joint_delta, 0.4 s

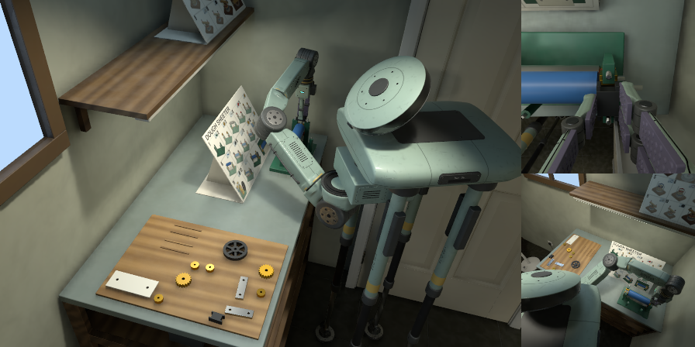R joints 45 119 80 76 63 105 -102, 234 -536 172, 0 0 -100, -43 -90 0, 22. Torso joints 586. Base. Camera 653 1026 1082, -13 -78 -61, -99 14 3

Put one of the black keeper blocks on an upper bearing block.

R494481503522510488490490 B500500500
